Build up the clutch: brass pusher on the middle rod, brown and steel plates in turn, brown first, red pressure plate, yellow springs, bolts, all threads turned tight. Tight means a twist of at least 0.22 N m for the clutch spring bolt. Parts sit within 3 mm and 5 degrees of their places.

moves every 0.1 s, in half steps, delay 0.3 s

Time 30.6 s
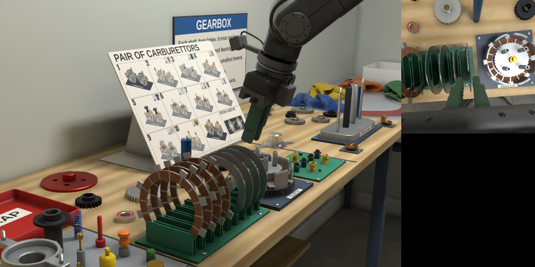C514 R519568487475595516556501583015e592447447

R502498499
hold
hold
R502500499
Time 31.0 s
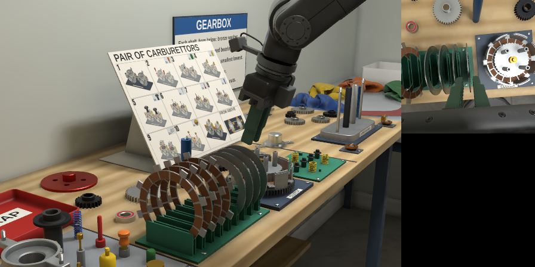C514 R519568487475595517556500583015e592447447

R502502499
R502508501
R501514502
R499522502
R495526504
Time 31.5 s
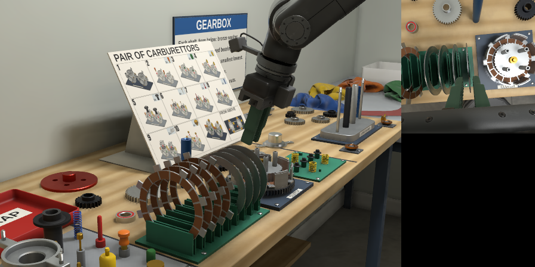C514 R519569487475595517556500583015e592448447

R495522504
R497512503
hold
R502500499
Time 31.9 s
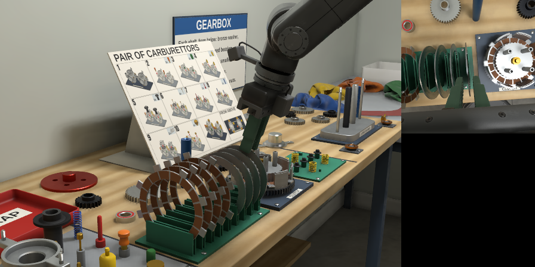C514 R519574488475595517556500583015e588450448

R504500499500500500485
hold
R502498499
hold
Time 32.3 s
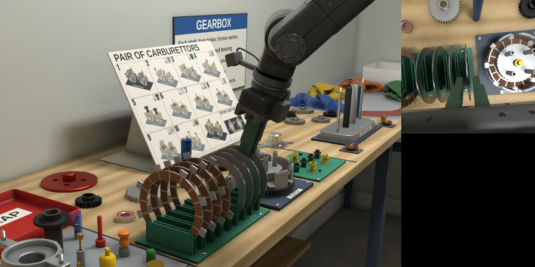C514 R518575489475595517556500583015e586451449

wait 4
R504498499
hold
hold
hold
R502480499
